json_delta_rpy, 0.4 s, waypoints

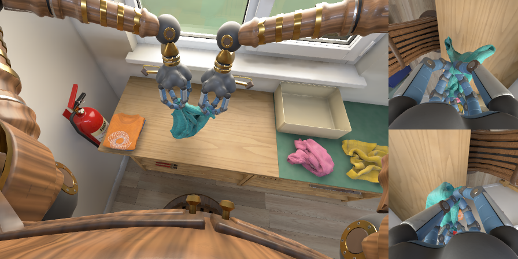R 523 4 1112, -25 8 -96, -65 73 23, 0, tips 0 5 177, 15 -1 175, 5 24 179, -22 2 175. L 524 147 1114, -26 -9 -96, 65 72 -24, 4, tips 0 11 179, 14 -3 174, 1 -13 179, -18 -2 177. Base. Camera 102 11 1710, 46 7 -88, 15 -99 0

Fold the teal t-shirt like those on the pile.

{"right": {"position": {"x": -0.1, "y": 0.0, "z": 0.0}, "rotation": {"roll": 0.1, "pitch": -0.5, "yaw": 0.1}, "thumb": {"thumb_x": 0.0, "thumb_y": 6.4, "thumb_z": -3.9}, "index": {"index_x": -8.8, "index_y": 0.9, "index_z": -4.9}, "middle": {"middle_x": -4.6, "middle_y": -18.4, "middle_z": -9.6}, "ring": {"ring_x": 9.7, "ring_y": -2.0, "ring_z": -4.9}}, "left": {"position": {"x": -0.3, "y": -0.3, "z": -0.3}, "rotation": {"roll": 0.0, "pitch": -0.5, "yaw": 0.0}, "grip": 0.00, "thumb": {"thumb_x": 0.0, "thumb_y": -13.6, "thumb_z": -7.9}, "index": {"index_x": -6.4, "index_y": 3.6, "index_z": -3.8}, "middle": {"middle_x": -0.8, "middle_y": 17.1, "middle_z": -10.4}, "ring": {"ring_x": 13.5, "ring_y": 1.8, "ring_z": -7.0}}, "base": {"forward": 0.0, "left": 0.1, "turn_left": 0.0}}
